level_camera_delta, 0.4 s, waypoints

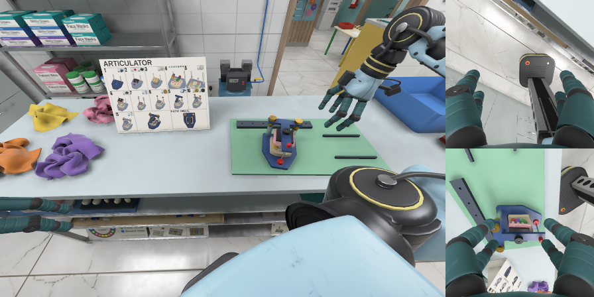R 331 302 387, -20 98 3, -19 0 -98, 69, tips 19 -43 131, 19 43 131, -19 43 131, -19 -43 131. L -345 300 53, 0 100 0, 84 0 55, 112, tips 19 66 131, 19 -66 131, -19 -66 131, -19 66 131. Base. Head -33 50. Camera 513, 0 76 65, 100 0 0

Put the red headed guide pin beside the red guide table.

R544499514496501477501t500500500i500500500m500500500r500500500 L500500500500500500500 B500500500
